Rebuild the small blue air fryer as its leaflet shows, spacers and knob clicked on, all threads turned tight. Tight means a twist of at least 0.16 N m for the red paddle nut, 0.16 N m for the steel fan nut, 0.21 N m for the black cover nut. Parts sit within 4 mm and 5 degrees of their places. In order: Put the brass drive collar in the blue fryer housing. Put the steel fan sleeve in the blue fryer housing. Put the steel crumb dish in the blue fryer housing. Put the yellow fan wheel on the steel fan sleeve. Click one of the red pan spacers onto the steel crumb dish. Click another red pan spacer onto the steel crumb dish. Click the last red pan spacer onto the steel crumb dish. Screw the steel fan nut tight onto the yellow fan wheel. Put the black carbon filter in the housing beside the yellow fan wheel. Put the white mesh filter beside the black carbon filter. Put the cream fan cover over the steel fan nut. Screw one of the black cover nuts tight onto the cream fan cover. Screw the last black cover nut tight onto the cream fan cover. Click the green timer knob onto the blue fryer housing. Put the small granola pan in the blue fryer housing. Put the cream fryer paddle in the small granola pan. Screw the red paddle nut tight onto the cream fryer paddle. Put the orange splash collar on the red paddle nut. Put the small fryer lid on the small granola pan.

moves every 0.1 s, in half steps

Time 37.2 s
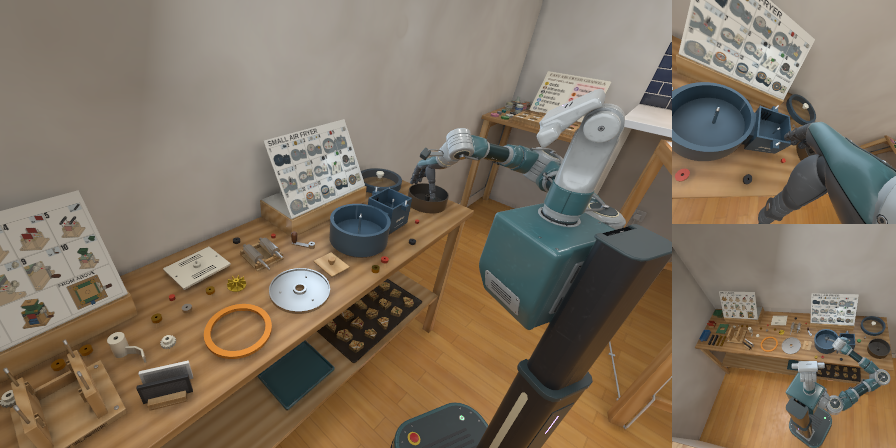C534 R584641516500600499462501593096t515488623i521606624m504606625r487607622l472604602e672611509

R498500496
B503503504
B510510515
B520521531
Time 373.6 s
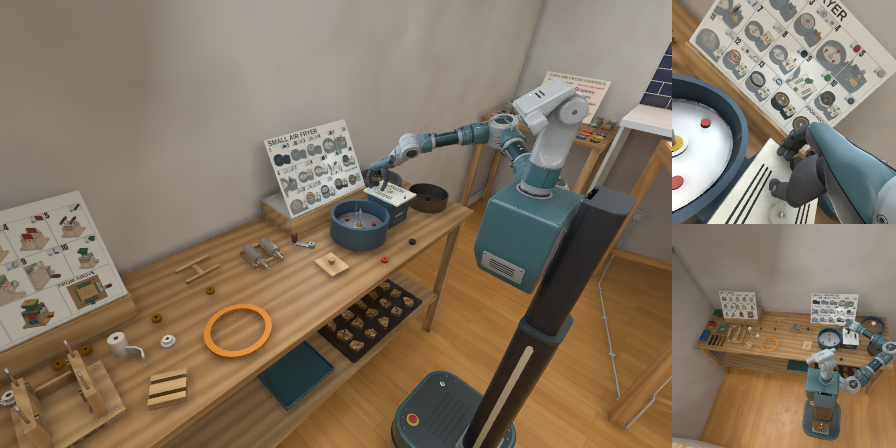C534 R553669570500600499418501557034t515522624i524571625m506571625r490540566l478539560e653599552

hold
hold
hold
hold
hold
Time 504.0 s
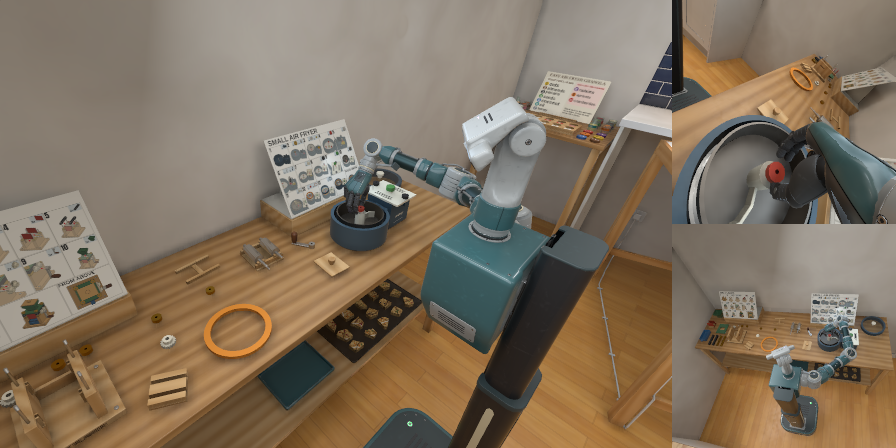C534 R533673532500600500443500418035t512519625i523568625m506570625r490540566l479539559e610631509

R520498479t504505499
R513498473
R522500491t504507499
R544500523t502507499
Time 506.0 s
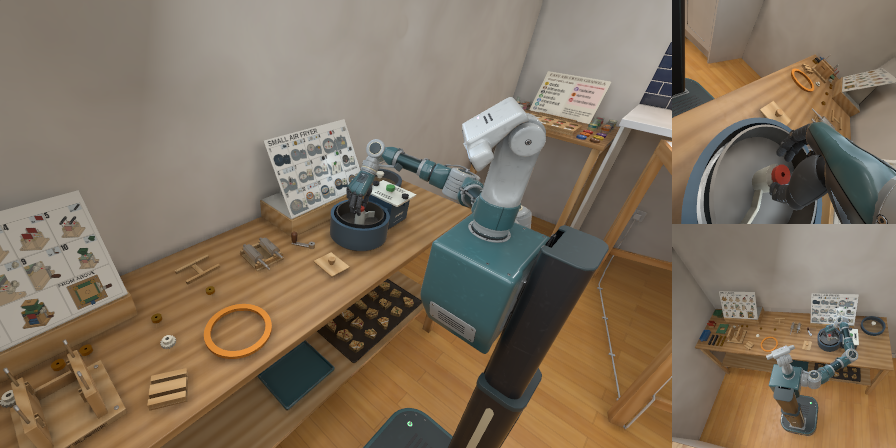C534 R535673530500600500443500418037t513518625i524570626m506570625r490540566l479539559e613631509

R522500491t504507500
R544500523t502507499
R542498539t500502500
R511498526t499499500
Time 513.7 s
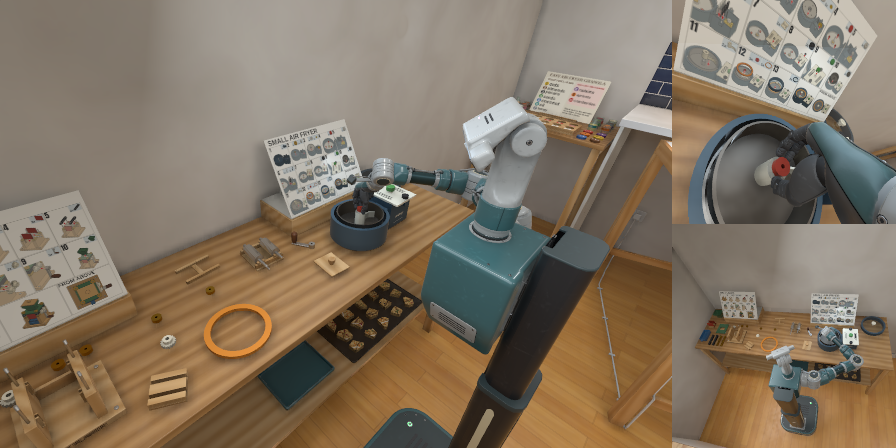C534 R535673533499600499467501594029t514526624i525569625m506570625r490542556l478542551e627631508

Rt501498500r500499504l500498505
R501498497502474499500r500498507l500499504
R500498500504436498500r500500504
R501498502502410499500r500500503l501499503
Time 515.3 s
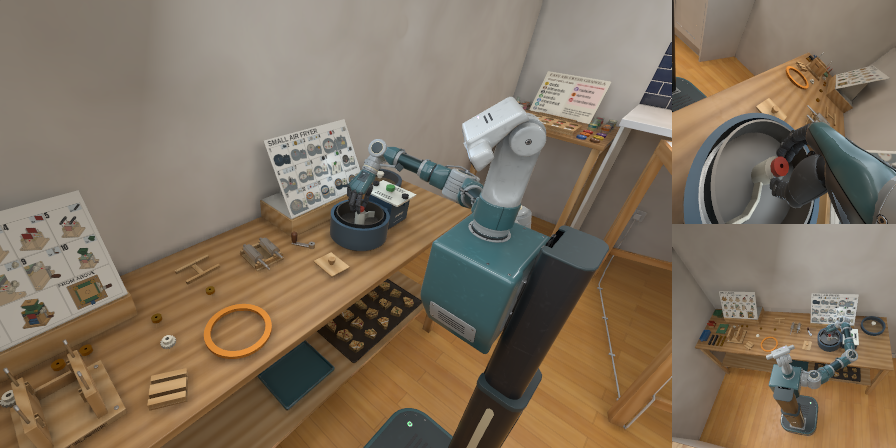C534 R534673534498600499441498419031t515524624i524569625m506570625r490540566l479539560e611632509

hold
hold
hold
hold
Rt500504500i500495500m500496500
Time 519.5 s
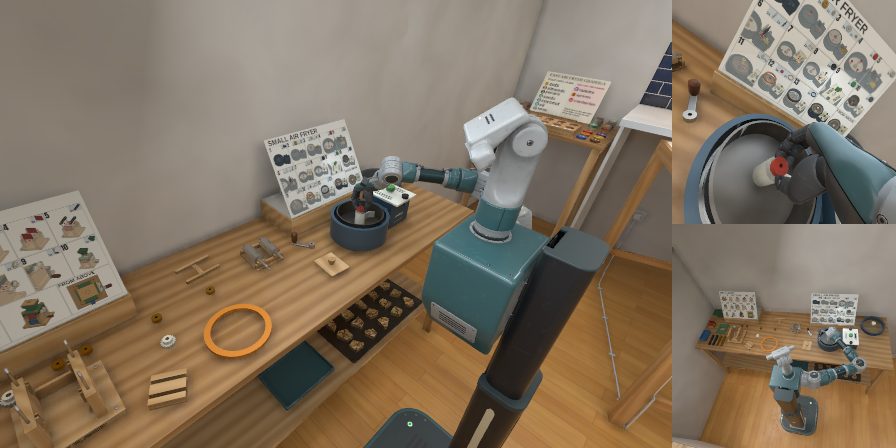C534 R535673534498600499438500578016t510531624i525563625m505559624r490543556l478542551e634629507

R498498496
hold
R498498496500500500500
hold
Rt518528488i497485494
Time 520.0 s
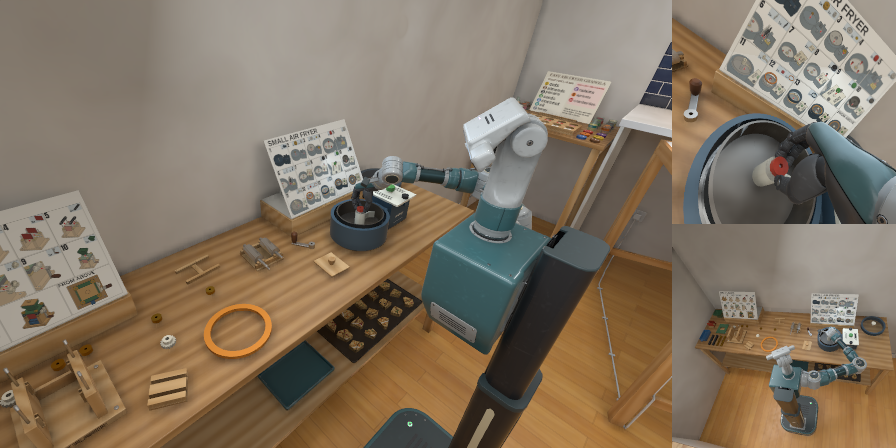C534 R535673534498600499437499578016t511531624i525563625m505559624r490543556l478542551e634629507

hold
Rt512518495i498491497m500495498
Rt501503500i499498500m500499500
Rt499499500i499501500m500501500
Rt500499500i499502500m500502500
Rt501499500i500502500m500503500
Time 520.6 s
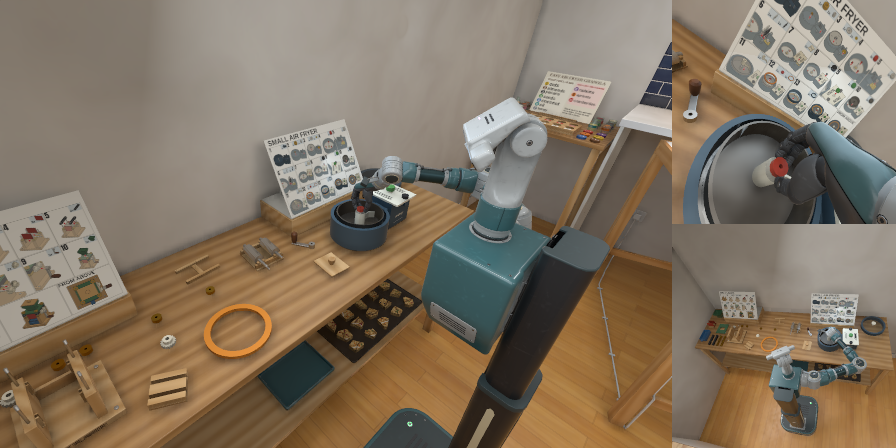C534 R535673534498600499437499578020t509528624i524565625m505561624r490543556l478542551e634629507

Rt501498500i500502500m500503500
Rt503494500i500505500m500507500r500499502l500499502
Rt505494500i500504500m501508501r500497504l500499503
Rt505496500i499502500m501507501r500498506l501498506
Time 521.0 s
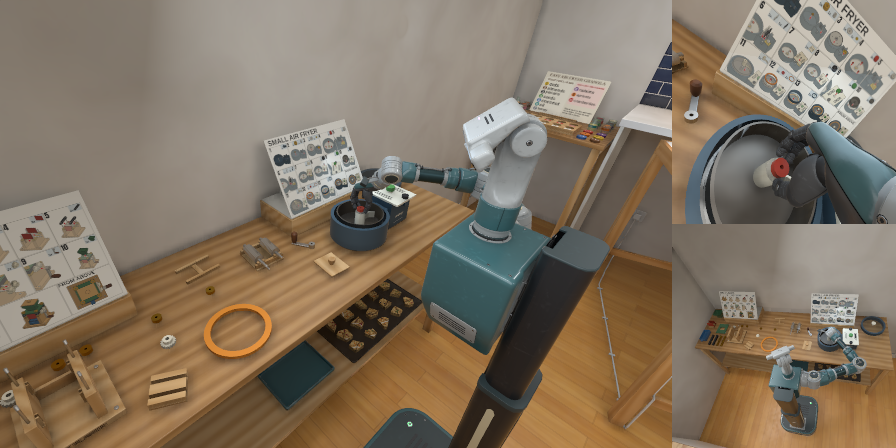C534 R535673534498600499437499578030t512523624i524569625m505567624r490542558l478541552e634629507

Rt503500500m501503501r500499504l500499504
R501494497r500500502
R501482497500502500500m500499500r500500502l500500502
R501464497
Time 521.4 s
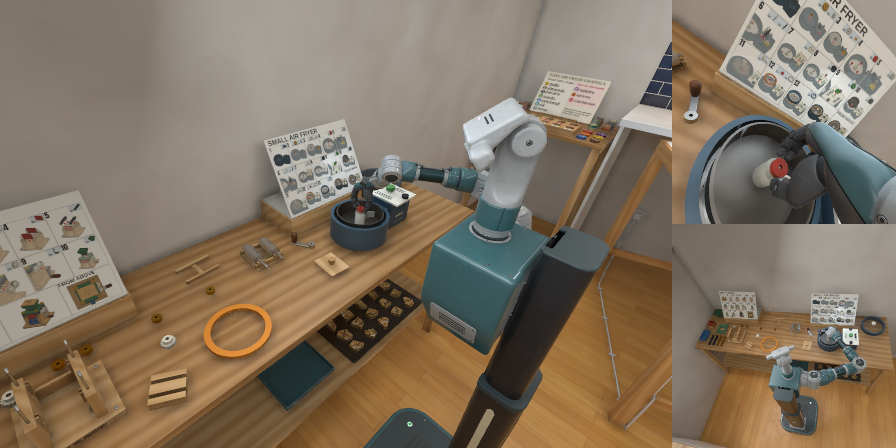C534 R535672534498600499438500578032t515523624i523569625m506570625r490540562l478540556e634628507

R500446496r500500502
R498438496r500500502l500500502
R498442496r500500502
R501454497r500500502
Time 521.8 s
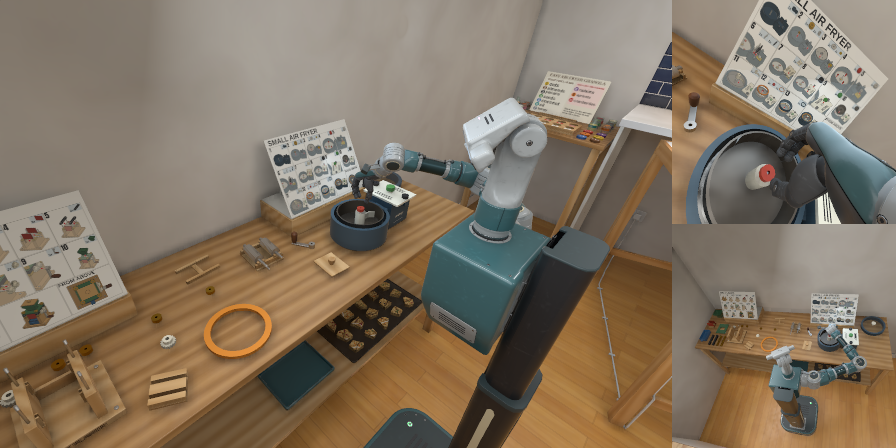C534 R535661534498600499438499579032t515523624i523569625m506570625r490540565l478539559e633625507

R501476497l501500501
hold
hold
R500498496
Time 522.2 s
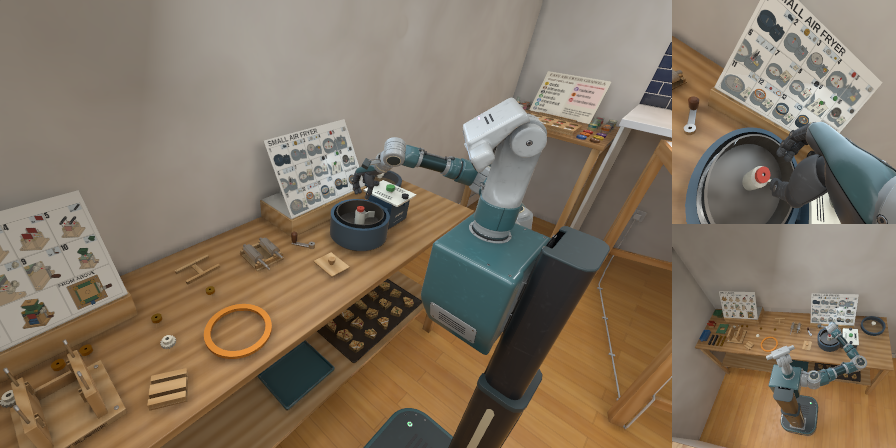C534 R535658534498600499438500579032t515523624i523569625m506570625r490540566l479539560e633625508

R495498489500498500500i500501500m500501500
R484498470500496500500
R467498446500490500500
R453498422502484499500e462498507
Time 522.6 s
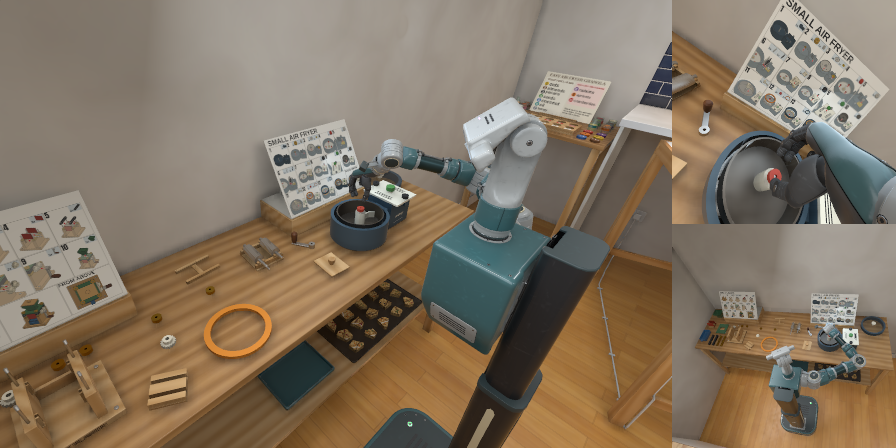C534 R530657526498600499434500575032t515523624i523570625m506571625r490540566l479539560e630625508

R443500409502480499500
R440500401500478500500
R440500399500474500500
R440498399500472500500
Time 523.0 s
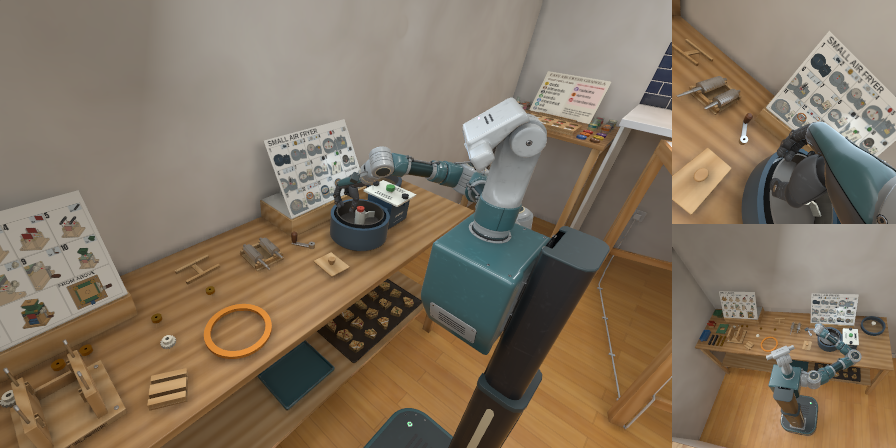C534 R518658506499600499422499563033t515523624i523570625m506571625r490540566l479539560e619626510

R440498401499470498500e434502501
R440498401499468498500e430500498
R440500399500466500500e431500495
R442500399501466502500
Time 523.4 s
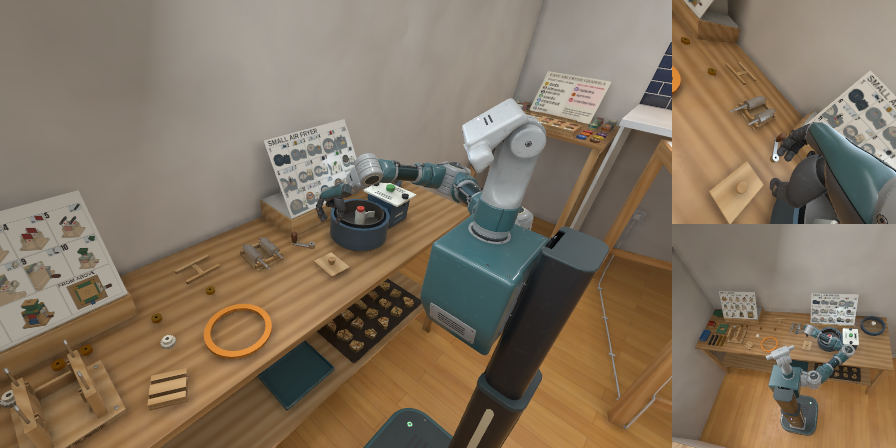C534 R505658486500600499410500543033t515523624i523570625m506571625r490540566l479539560e604626509

R442498400500464500500
R440498401500464500500
R440498399500464500500
R440500399500464500500
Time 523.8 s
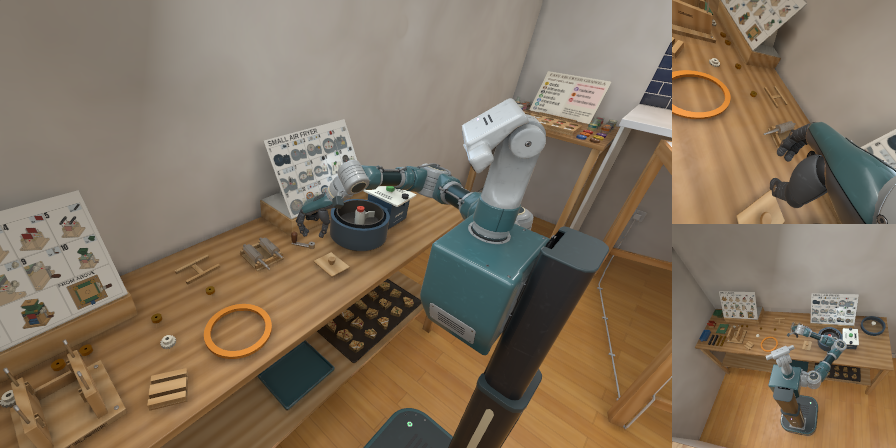C534 R493657465500600499402500518033t515523624i523570625m506571625r490540566l479539560e587627506

R440500401500464500500e420498468
R440500401501466502500e423498464
R442500400501466502500e423496460
R442500399501466502500
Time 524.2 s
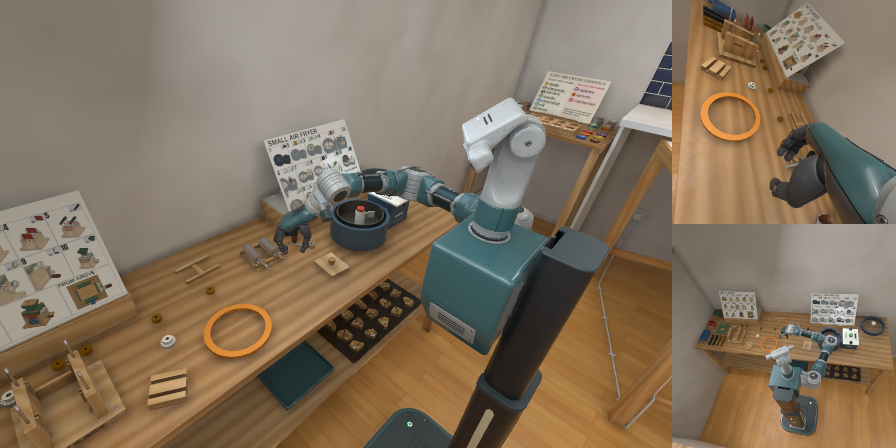C534 R480658445500600500400500492033t515523624i523570625m506571625r490540566l479539560e570627498

R440502401501468502500
R441514403500470500500
R445532408500472500500
R455556421501474502500
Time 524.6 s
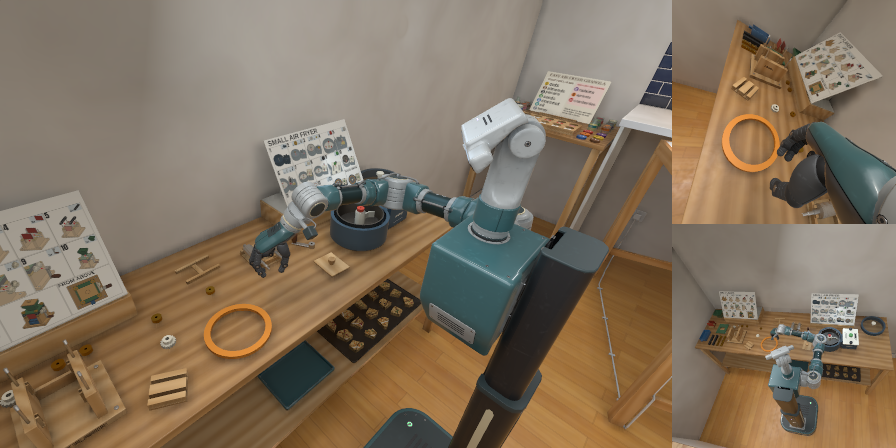C534 R468662425501600500404501471033t515523624i523570625m506571625r490540566l479539560e555628486

R466578443501476502500
R484600470500478500500e493550477
R494604491500484500500
R501596502499490503500
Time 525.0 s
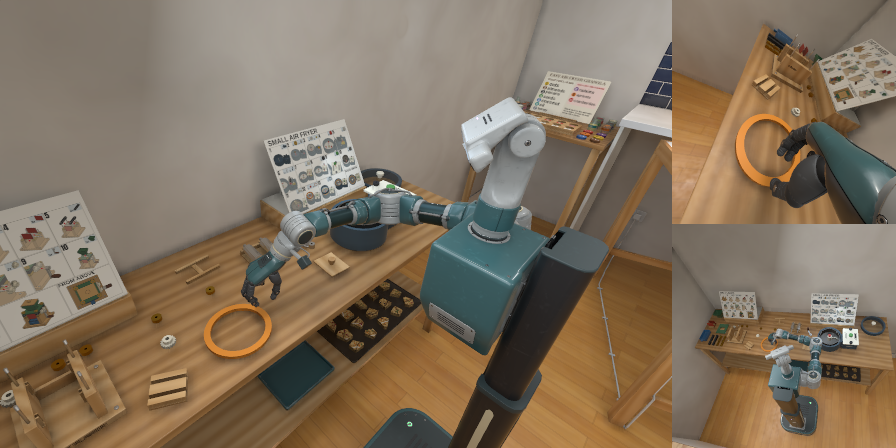C534 R464682420501600500409501458033t515523624i523570625m506571625r490540566l479539560e551637480

R503578501
R502558499
R502538499
R502518499
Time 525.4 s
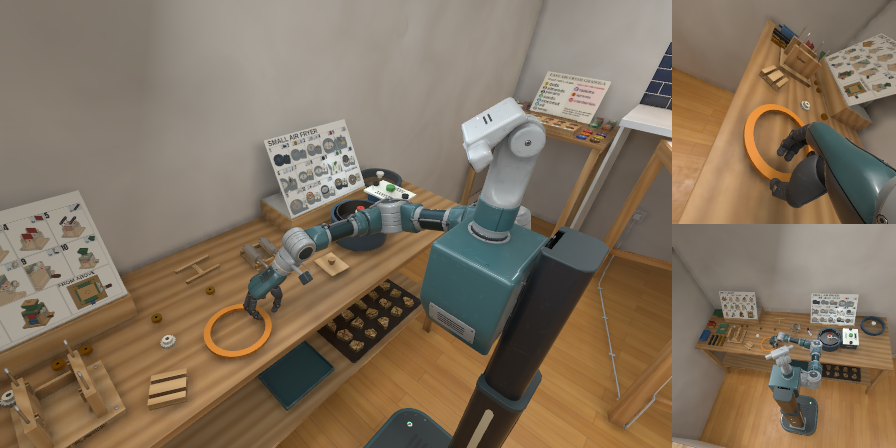C534 R464693420500600500410500457033t515523624i523570625m506571625r490540566l479539560e553645479

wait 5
R502500499
hold
hold
hold
R502512499
